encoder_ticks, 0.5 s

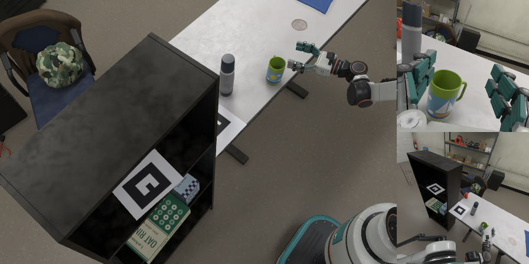R joints 49 53 149 83 61 90, 690 -422 968, 97 20 -11, 21 -98 6, 90. Torso joints 68. Camera 370 562 2138, 31 -34 -89, -77 -64 -2
2604,2648,3749,2994,2739,3073,90,68

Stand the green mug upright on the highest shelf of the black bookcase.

2660,2777,3598,2907,2969,3095,90,68
